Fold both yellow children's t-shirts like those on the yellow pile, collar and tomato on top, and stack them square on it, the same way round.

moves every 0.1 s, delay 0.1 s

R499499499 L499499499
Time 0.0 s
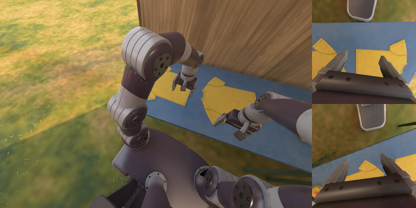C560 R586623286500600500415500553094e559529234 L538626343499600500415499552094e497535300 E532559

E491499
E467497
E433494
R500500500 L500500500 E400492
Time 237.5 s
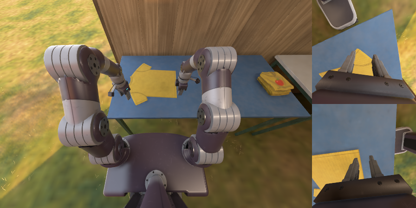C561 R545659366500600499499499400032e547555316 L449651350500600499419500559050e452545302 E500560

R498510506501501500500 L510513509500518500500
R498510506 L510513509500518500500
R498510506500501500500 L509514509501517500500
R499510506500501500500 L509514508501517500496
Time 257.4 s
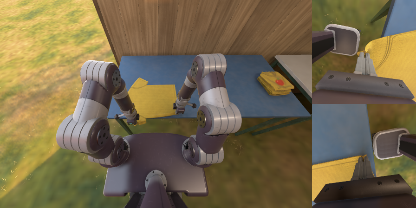C561 R543684335500600500500500400004e544560316 L462683314500600500500500600004e461557304 E500560

R500494500501500500500e500497495 L500487501e500487502
R500495500 L500487502
R500495500 L500487502
R500494501 L500486503
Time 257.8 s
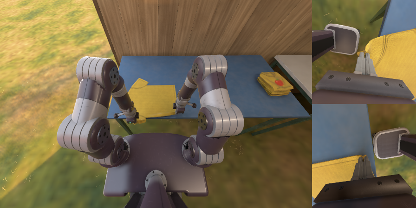C561 R543683336500600500500500400004e544559314 L462678315500600501499499600004e461553303 E500560

R500494501 L500485504
R500494501 L500484506
R500494502 L500483507
R500494503 L500484508
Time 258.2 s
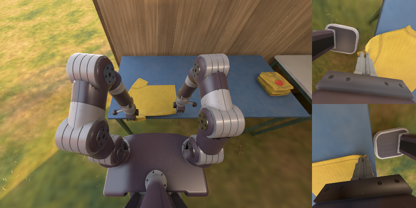C561 R543680337500600500500500400004e544558313 L462671319500600501499499600004e460547299 E500560

R500494503 L500484510
R500495503 L500484512
R500495504 L500485513
R500495504499500500500 L500485515
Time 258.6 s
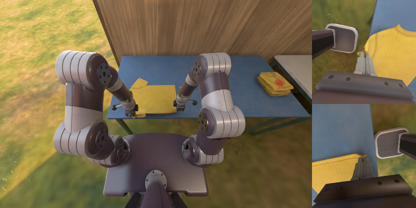C561 R543679338500600500500500400004e545557313 L462665323500600500499500600004e459544296 E500560

R500495505497500500500 L500486516499500500500
R500495505496500500500 L500488516498500500500
R500496506496500500500 L500489518497500500500
R500496506496499500500 L500490520497500499500
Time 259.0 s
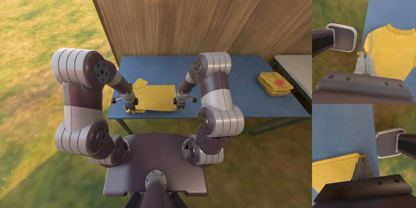C561 R543677341500600495500495400004e545557314 L462660331500600498499502600004e458543297 E500560

R500497506495499500500 L500493520497500500500
R500498506495500500500 L500494521498500500500
R500499506496500500500 L500496521498500500500
R500499505496500500500 L500498522497500500500
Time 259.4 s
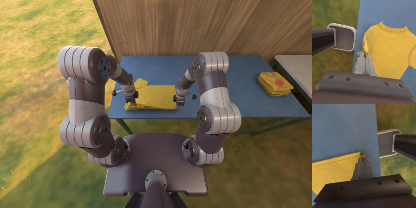C561 R543676344500599488501488401004e545559317 L462657340500600493499507600004e458545302 E500560

R500499504495500500500 L500500521497500500500
R500500503495500500500 L500501521498500500500
R500501503496500500500 L500503520498500500500
R500501503496500500500 L500505519497500500500
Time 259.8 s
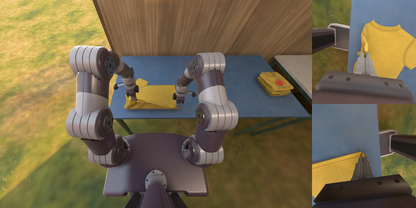C561 R543677346500598481500481402004e545561320 L462658350500599489499511599004e458550310 E500560

R500501503495500500500 L500507518497500500500
R500502502495500500500 L500508518498500500500
R500503502496500500500 L500510517498500500500
R500503502496500500500 L500511515498500500500
